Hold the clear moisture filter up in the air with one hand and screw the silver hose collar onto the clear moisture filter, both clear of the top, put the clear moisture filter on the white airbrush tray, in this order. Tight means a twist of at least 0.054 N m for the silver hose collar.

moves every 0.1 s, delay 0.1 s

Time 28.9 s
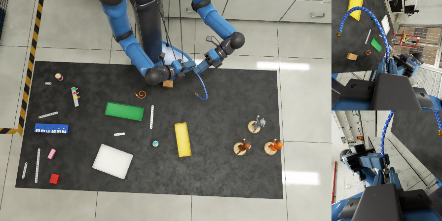C577 R537801376582542539468590470020e450801418 L538799366423542452457410490011e549801462

hold
hold
hold
hold
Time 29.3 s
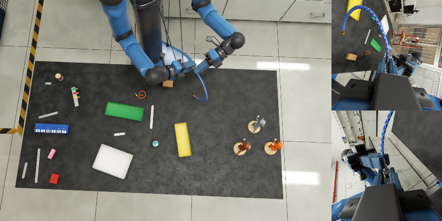C577 R537801376582542539468590470020e450801419 L538799366423542452457410490011e549801462

hold
R499500500 L500500500
R498500501 L500500498
R498500502 L501499498
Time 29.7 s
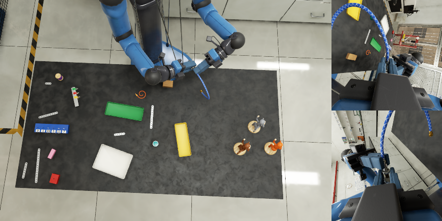C577 R537801376582542538468590471020e450801419 L538799366423542452457410490011e550801461

hold
R499500502
hold
hold
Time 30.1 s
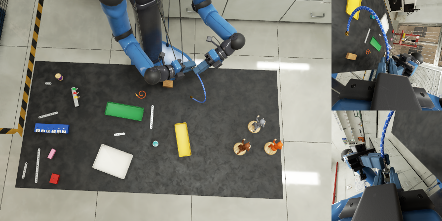C577 R537801376583542538468590471020e450801419 L538799366422542453457410490011e550801461

hold
hold
hold
hold
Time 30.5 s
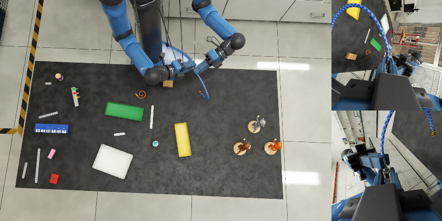C577 R537801376583541538468590471020e450801419 L538799366423542453457410490011e550801461

hold
hold
hold
hold
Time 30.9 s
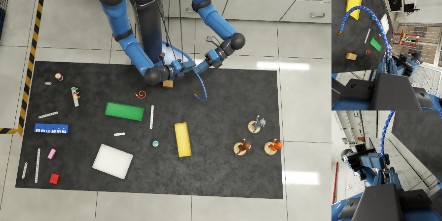C577 R537801376583541538468590471020e450801419 L538799366423542453457410490011e550801461

hold
hold
hold
hold
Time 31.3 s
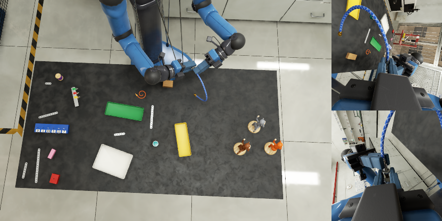C577 R537801376583541538468590471020e450801419 L538799366423542453457410490011e550801461

hold
hold
hold
hold
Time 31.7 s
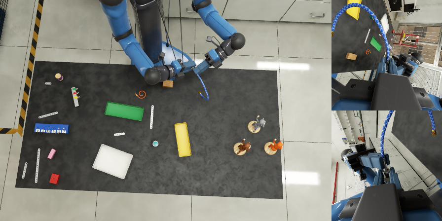C577 R537801376583541538468590471020e450801419 L538799366422542453457410490011e550801461

hold
R499500502501499499500 L501500499499499502500
R499499502505498492500 L501499499495500509500
R500498501509497483500 L500499500490502517500
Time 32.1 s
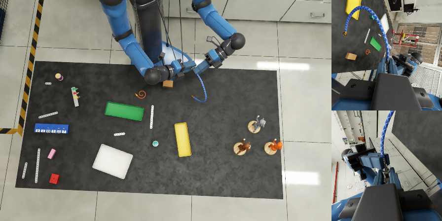C577 R537801376583539539471591472020e450801420 L538799366421539452460409491011e549801462

R500498502513496476500 L499499500487503523500
R500497501515496472500 L499498500485504528500
R500497501516496470500 L500498500483504530500
R500497500517495470500 L500498500483504531500
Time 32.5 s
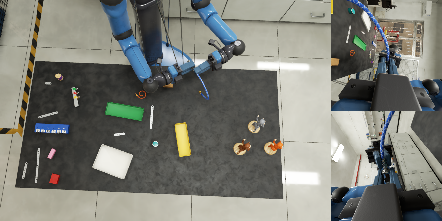C577 R537799376588497548508599490020e450801420 L538798366412498453496401512011e549801462

R500497500517495469500 L500498499483504531500
R499497499517496470500 L501498500483504531500
R499497499517496471500 L501498500484504529500
R499497499515496472500 L501498500485504528500
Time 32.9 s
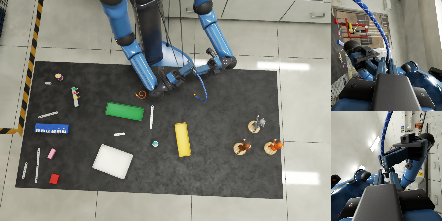C577 R537798376574452547548587513020e453801413 L538798366420452464537413533011e552801456

R498498500513497476500 L501498500487503524500
R498499500510497482500 L500498500490502518514
R499499500505498491500 L500498500495501510500
hold
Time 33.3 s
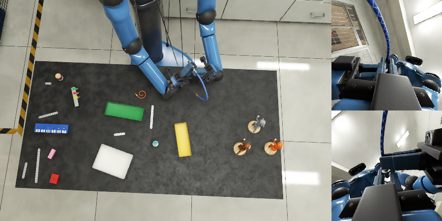C577 R536798376548420537574559532020e462800403 L539798366443420480567441545011e555798441

hold
hold
hold
R500500500499500501500 L500501500501500498500
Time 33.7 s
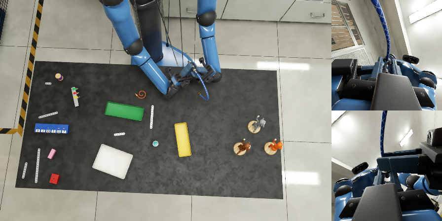C577 R536798376546419536575557533020e463800403 L538797367445419481568443545025e554798440

R501500500494501510500 L500501500506499489500
R502501501488503521500 L499500500512497479500
R501501503484504529500 L498500501515496471500
R501502503482505532500 L498501501517496467500
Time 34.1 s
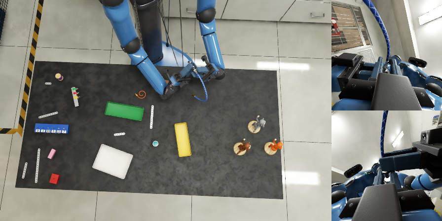C577 R537798376563436544561576523020e455801411 L538798366429436470552424539025e553800453

R501503502480505535500 L499501501519495465500
R501503500479505538500 L500502499521494462500
R502504499478506540500 L500503498522494460500
R501505499477506541500 L500503499523495459500
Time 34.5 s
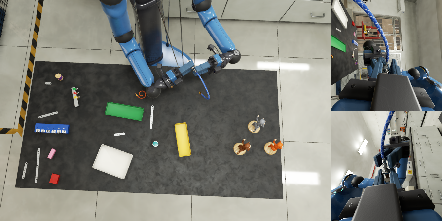C577 R537799377587495549510599492020e450801420 L538798366412494453499401514025e549801463

R499504498477506541500 L501502500523494458500
R498503498477506541500 L502501500522494458500
R498502498479505537500 L502501500520494463500
R498502497483504531500 L503501500517495469500
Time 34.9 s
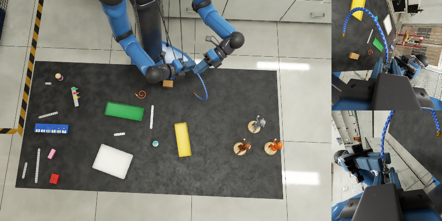C577 R537801376577555534456583465020e451801417 L538799366429555455446417483025e550801459

R498501497488503521500 L503500500512497478475
R499500498495502510500
L500500500501500498500
hold
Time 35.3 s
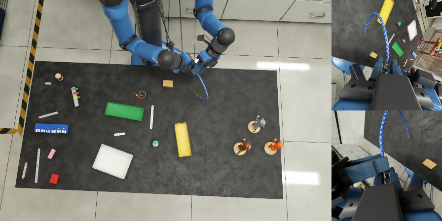C577 R536802375555581518431557456020e457801409 L539799366454581464425443467025e551800449

L499499501500500500500
hold
L500500500
hold
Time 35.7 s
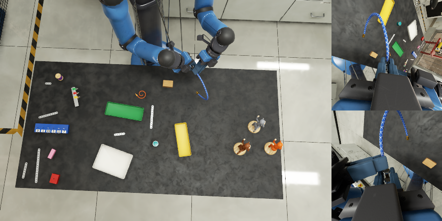C577 R536802376555581519431557455020e457801409 L539799366455581464425443467011e551800449

R501500500502499495500 L500501500497501505500
R501499501507497486500 L499500500493503514500
R502498502512496477500 L498499501488504523500
R502497503516496470500 L498498501483504529500
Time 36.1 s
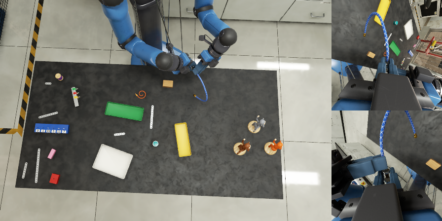C577 R536802376566571526442570458020e453801414 L539799366442571460433430474011e551801456

R502497503518496466500 L497498500481505533500
R502496502519495465500 L498498500481505535500
R502496501520495464500 L499498499481505536500
R501496500520495464500 L499498499480505537500
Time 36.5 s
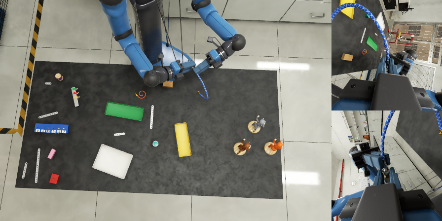C577 R537800377586527543482595476020e450801420 L538799366417528452470405498011e549801462

R500496500520495464500 L499498499480505537500
R500496500520495464500 L500498500480505536500
R499496500520495465500 L500497500481504535500
R498496499519495467500 L500497500481504534500
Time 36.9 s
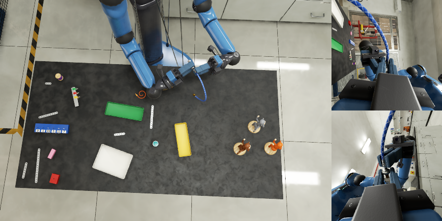C577 R537799376577457548543589510020e453801413 L538798366418458462532410530011e552801456

R499497499516495471500 L501497500483504530500
R499498499513496476500 L501498500487503524500
R499499500509498485500 L500498501491502515514
R499499501504499494500 L499498501496501506500
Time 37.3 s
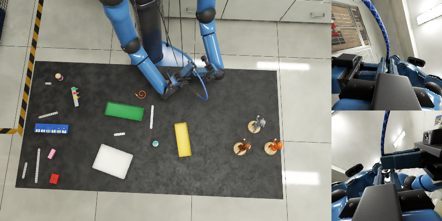C577 R536798376548420537574559531020e463800403 L539798366443421479567440544011e555798440

hold
R499500501
hold
hold
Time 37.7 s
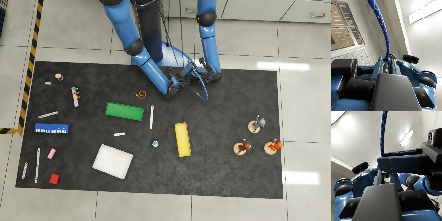C577 R536798376546419536576557533020e463800403 L538797367445419481568443545025e554798440

R501500500496501506500 L500501499503499494500
R502501501490502516500 L500501499509498484500
R501501502486503525500 L499500500514497475500
R501501503483504531500 L498500502517496469500
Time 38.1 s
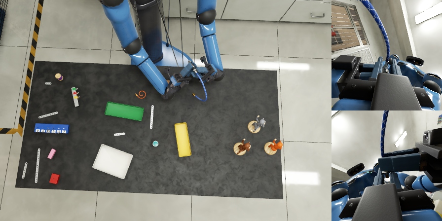C577 R537798376559431542565572525020e456801409 L539798366433431473557429541025e554800450

R501502503481505534500 L498501502519495466500
R501503501480505536500 L499502500520494463500
R501504499479506538500 L500502499521495461500
R501504499477506540500 L500502498522495459500
